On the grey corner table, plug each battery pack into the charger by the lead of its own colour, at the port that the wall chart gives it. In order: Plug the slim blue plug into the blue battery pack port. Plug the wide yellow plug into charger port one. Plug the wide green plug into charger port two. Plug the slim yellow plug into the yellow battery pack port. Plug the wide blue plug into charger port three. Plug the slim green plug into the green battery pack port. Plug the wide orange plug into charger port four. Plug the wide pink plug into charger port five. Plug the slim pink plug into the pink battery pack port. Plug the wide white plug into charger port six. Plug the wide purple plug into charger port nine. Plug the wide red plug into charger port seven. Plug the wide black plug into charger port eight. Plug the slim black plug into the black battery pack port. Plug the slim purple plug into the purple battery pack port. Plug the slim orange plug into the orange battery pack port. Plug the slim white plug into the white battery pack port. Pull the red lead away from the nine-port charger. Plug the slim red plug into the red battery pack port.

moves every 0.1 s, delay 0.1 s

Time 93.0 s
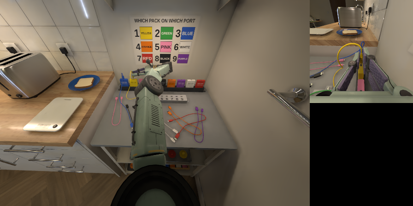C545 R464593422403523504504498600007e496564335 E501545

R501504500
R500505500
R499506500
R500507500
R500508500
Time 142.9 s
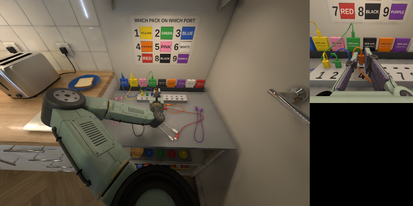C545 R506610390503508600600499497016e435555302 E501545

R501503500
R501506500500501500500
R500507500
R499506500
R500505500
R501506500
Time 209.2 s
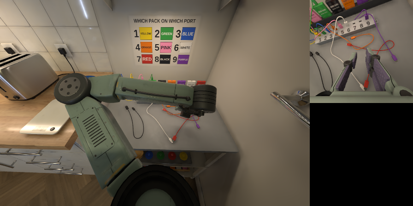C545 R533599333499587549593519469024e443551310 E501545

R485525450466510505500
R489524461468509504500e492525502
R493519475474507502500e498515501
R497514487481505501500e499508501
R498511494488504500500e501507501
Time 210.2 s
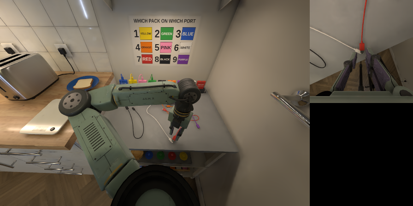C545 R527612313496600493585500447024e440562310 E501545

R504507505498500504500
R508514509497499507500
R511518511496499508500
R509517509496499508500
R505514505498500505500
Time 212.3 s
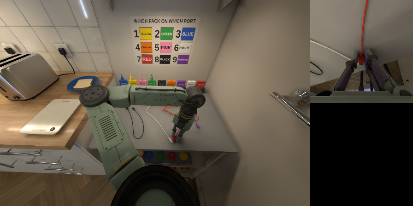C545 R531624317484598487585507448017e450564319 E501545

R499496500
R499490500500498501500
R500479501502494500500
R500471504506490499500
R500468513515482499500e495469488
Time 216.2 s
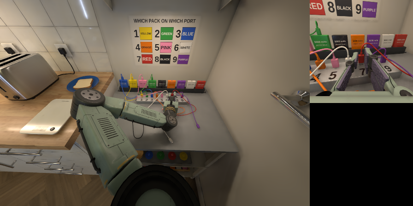C545 R532614385520506598598499480016e443564314 E501545

R500514500
R500515501498500501500
R500512501
hold
R500511501
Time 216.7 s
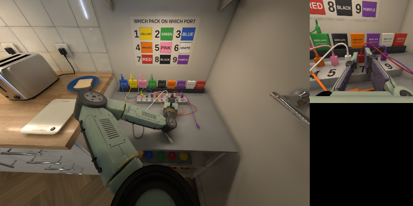C545 R533616386520504598598499480016e444567315 E501545

hold
R500507501
R500503501e502492500
R500500501
R500499500
R500499500
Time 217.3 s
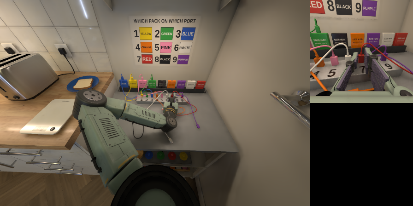C545 R532616385520507598598499480016e444564314 E501545

R500499500
hold
hold
R500499500501500500510
R500499500501500500505
hold
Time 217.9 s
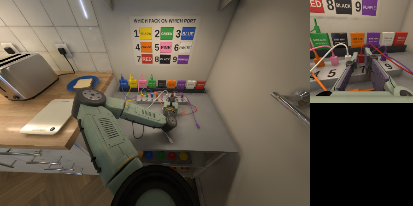C545 R532615385520507598598499480018e444564314 E501545

hold
hold
hold
R499500495
R497499489
R493493481
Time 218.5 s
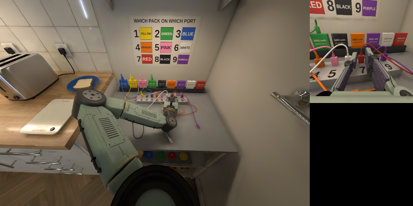C545 R532615385520507598598499480022e444564314 E501545

R488485477498499498500
R481474483492498488500
R474467494485496476500
R470468497479493467500e465477447
R470473494476490462500e468483446
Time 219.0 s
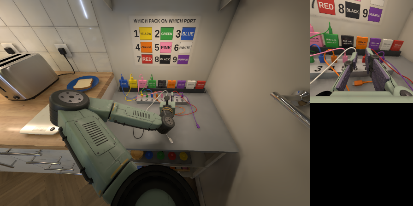C545 R523604377519517597596475486022e430554296 E501545

R469479492475487461500e473489448
R467485493476485462500e479494452
R464491492476482462500e483496455
R462496490477479463500
R462500487477477466500
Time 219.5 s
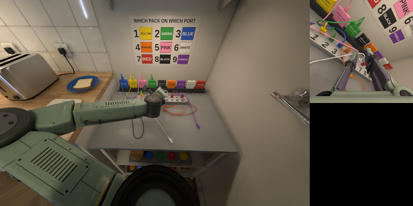C545 R508596373516543589562426525022e421551276 E501545

R460502484477475467500
R460502483478474469500
R459503484478471470500
R460504490478469473500e498498484
R459505496478467474500e501496494
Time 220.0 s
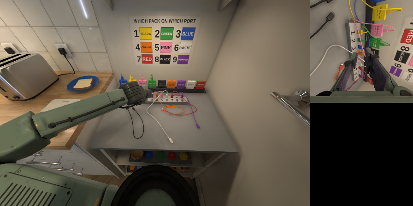C545 R486596365511569571486430570022e416552256 E501545

R462508501479466476500e502495503
R461511504479463477500e503495510
R464513505479461480500e505491516
R466514506480460483500e506491520
R470515508481458486500e508490525
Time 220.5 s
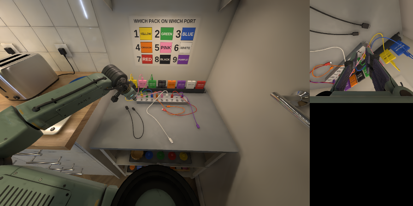C545 R466601366506588547422475557022e417550261 E501545

R472516510482456487500e510490529
R477515510483456490500e509499533
R481514509483457493500e508507535
R487513507486463496500e509505532
R493511505490471498500e510498524
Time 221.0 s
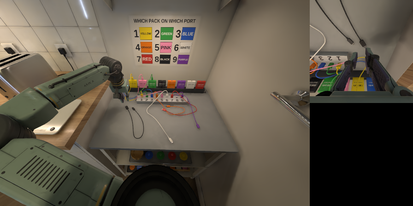C545 R454609371499598518401501488022e422550277 E501545

R497508502493479500500
R499506501496487500500
R500504500498494500500
R500503500
hold
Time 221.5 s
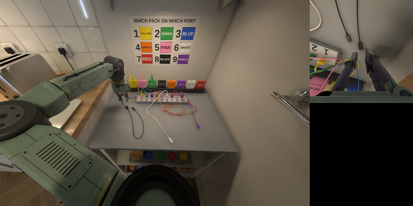C545 R453612372497600508408500462022e424549282 E501545

hold
hold
R503508495500496500500
R506515491500492500500
R508519489500490500500
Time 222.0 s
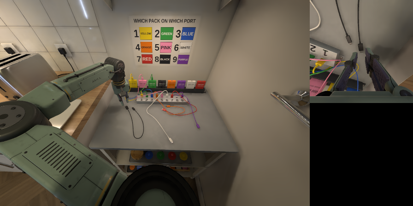C545 R454615370496600508410500457022e423550281 E501545

R507518490500490500500
R504517493500493500500
R502514498e499502500
R501511500
R500508500
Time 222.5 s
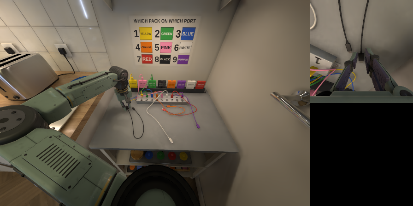C545 R456623367496600507414500448022e422552280 E501545

R500506500
R500504500
R500503500
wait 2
R500501500500500500479
hold
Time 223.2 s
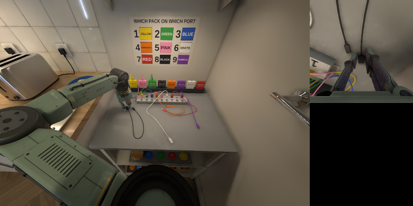C545 R456625367496600507414500449021e422553281 E501545

hold
hold
hold
hold
hold
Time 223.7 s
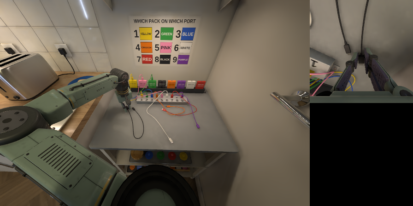C545 R456625367496600507414500449016e422553281 E501545

hold
hold
hold
R501496500502505500500
R502490499504511501500
R502480498508522503500
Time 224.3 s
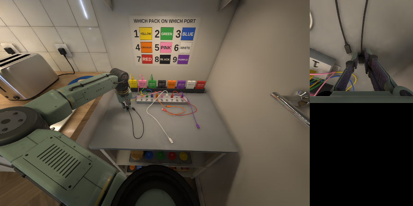C545 R456623367496599510411501455016e422552279 E501545

R503473497511531505500e494491475
R506467496513538507500e493491470
R511467494513540509500e493495470
R518470492514541512500e494496471
R526476491515541515500e496497475
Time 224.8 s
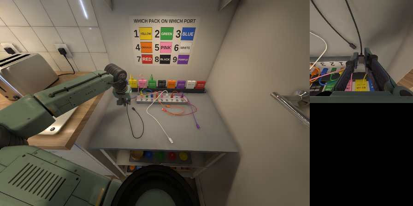C545 R460609365496595532401493510016e419549268 E501545

R532482491515539517500e497499481
R537486492515539519500e498498486
R539489496514537521500e501495496
R541491502514536523500e503492505
R542492510515534524500e503505520
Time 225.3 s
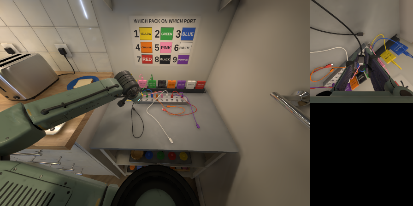C545 R477601362497582558437454562016e418547259 E501545

R542493516515532525500e503508529
R542496519515530527500
R542498518516529530500e512500539
R542501515516527531500e515504542
R541503511515524531500e518502543
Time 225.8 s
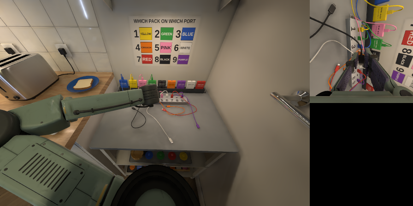C545 R501599370500560580512421560016e423548278 E501545

R543505507516523533500e522504546
R544505504516521535500e525510550
R543506503516519536500e532508551
R541506504516517537500e537505550
R539509506517515538500e544502549
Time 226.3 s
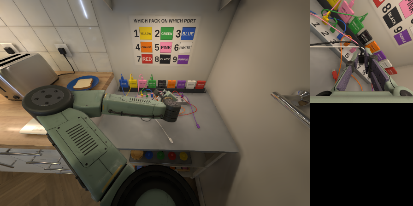C545 R523601373501536593575438523016e437550303 E501545

R537511508517513539500e548507547
R535513508517510540500e551508544
R534515507516508539500e557505540
R526515513511505527500
R516512520505502514500
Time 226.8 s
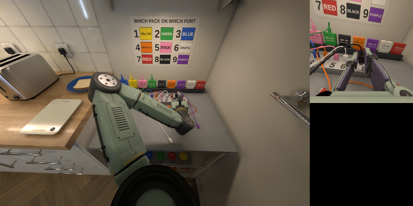C545 R540609378503509600600495497016e463553324 E501545

R507507521502501505500
R503503516
R500500509
R500500505
hold
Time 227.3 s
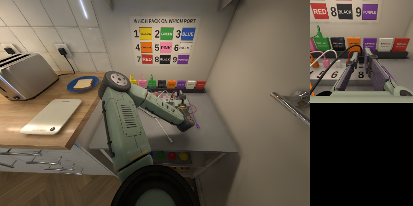C545 R542610385504508600600499496016e466554326 E501545

hold
hold
hold
R500500501
hold
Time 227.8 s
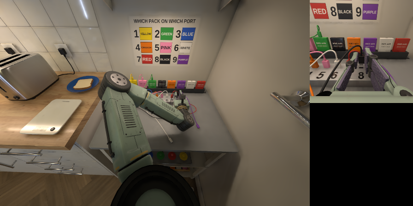C545 R542611385504508600600499496016e465554326 E501545

hold
hold
R500503500
R500506501
R500506501
R500505500
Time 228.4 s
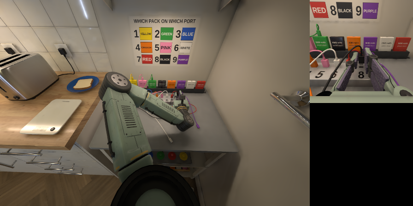C545 R542612385503507600600499497016e466556326 E501545

R500505499
R500507500
R500508500
R500510500
R500512501
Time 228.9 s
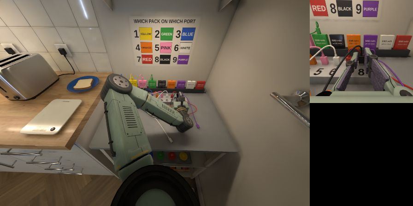C545 R542615385504506600600499497016e466558327 E501545

R500514501
R500513501
R500510501
hold
R500509501
R500505501
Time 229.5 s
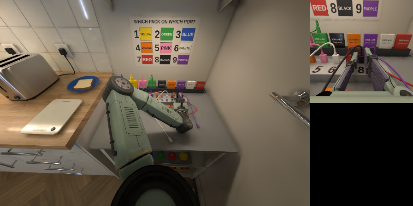C545 R542616386503505600600499497016e467560328 E501545

R500501501
R500499501
R500497501
R500497500
hold
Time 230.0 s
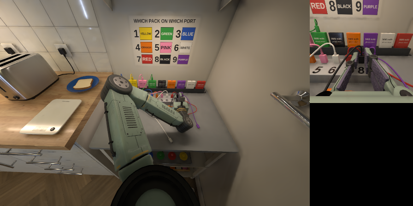C545 R542616385504509600600499496016e466558327 E501545

hold
R500497500501500500510
R500497500501500500505
hold
hold
hold
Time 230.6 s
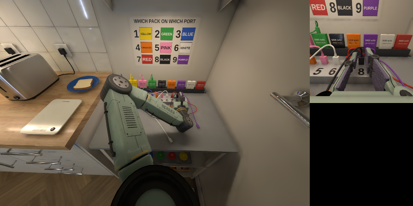C545 R542615385504508600600499497021e466558327 E501545

hold
hold
R500501495e502497500
R499500488
R497494476
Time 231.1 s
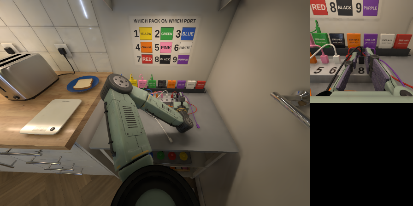C545 R542614383504508600600499496021e466557327 E501545

R492487469498499499497
R483478469489498493497
R475471475479495486500e444485463
R472470481471492480500e436494454
R473476487468489475500
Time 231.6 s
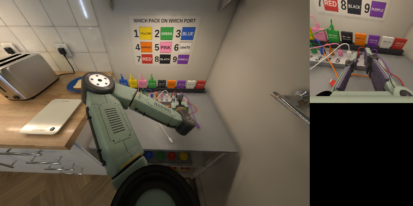C545 R534605370501527596599486502018e454551319 E501545

R472480490468484472500
R470484490470480471500
R467489491471476471500
R465495493473472472500
R463499494476467474500e485514485
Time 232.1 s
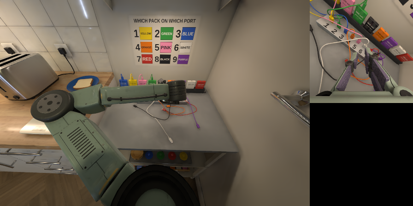C545 R517596365499576565570454554018e431558299 E501545

R461501495478463475500e488502483
R462501496481460477500e490500485
R462500497483457479500e492502488
R463502498485455482500e493505491
R463503499486454484500e494503491
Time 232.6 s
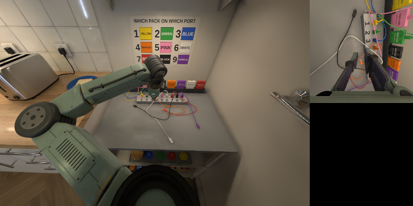C545 R499597363498592538504462592018e427560293 E501545

R466506500488454486500e495502492
R466508500490451488500e495501492
R469510501492451490500e496500493
R472511503493450491500e497501495
R475513504494450492500e498500496
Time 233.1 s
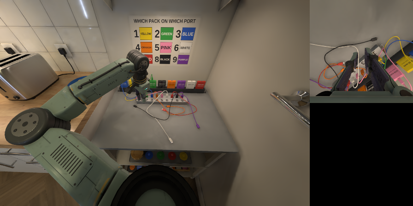C545 R481601363497599516420488559018e424561288 E501545

R476513504495449494500
R478513504496448495500
R482512505497449496500e500500500
R486513505498448496500e501498501
R489511505498449497500e501497501
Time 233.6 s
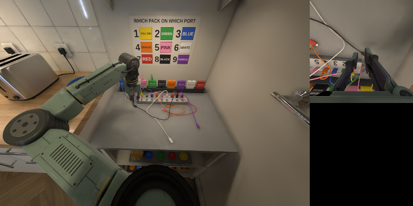C545 R471607365497600507402498482018e423562287 E501545

R493510503499456498500e501499502
R496508502499466499500e501499502
R499506501500478499500
R500505500500486500500
R500504500500493500500
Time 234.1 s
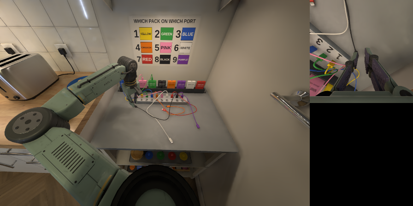C545 R469612366497600503432500427018e424561288 E501545

R500502500
R500501500
hold
hold
hold
R498495507500495500500
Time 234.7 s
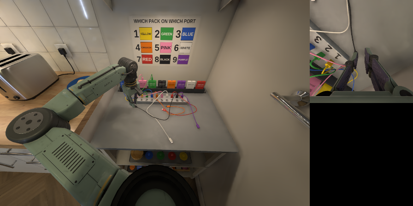C545 R469613366497600503433500426018e424562288 E501545

R495491513500490500500
R494495517500487500500
R495502517500487500500
R496506513500490500500
R497505509500493500500
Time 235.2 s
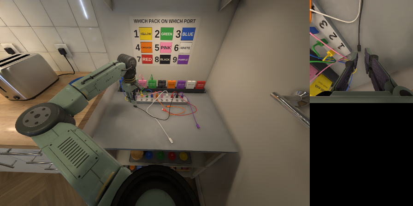C545 R467612374497600502449500414018e427561293 E501545

R498503504
hold
R500501500
hold
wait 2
R505507498
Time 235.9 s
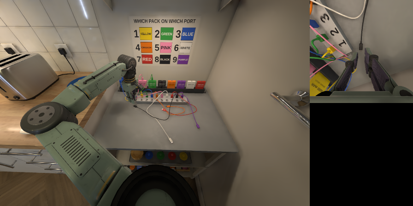C545 R466613375496600502451500413018e427562294 E501545

R509515496501502500500e499503499
R512520494500503500500
R510518494500503500500
R507516496500502500500
R502513498
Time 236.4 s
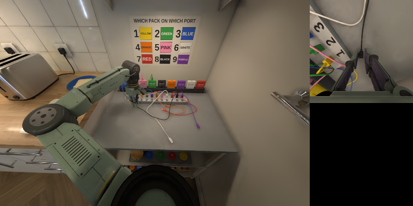C545 R470620372496600502448500414018e426564294 E501545

R500511500
R500509500
R500507500
R500504500
hold
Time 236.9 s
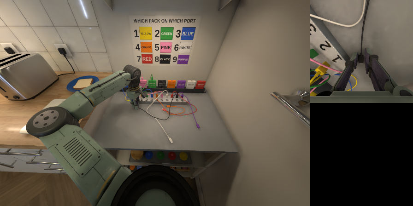C545 R471625372496600502448500415018e426567294 E501545

R500501500
hold
hold
R500501500500500500482
hold
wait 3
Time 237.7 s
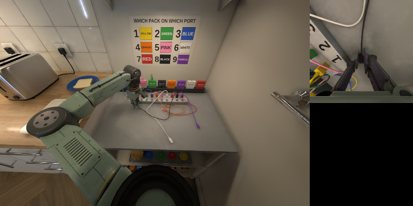C545 R471625372496600502448500415013e426567294 E501545

hold
hold
hold
R500495501
R500488501
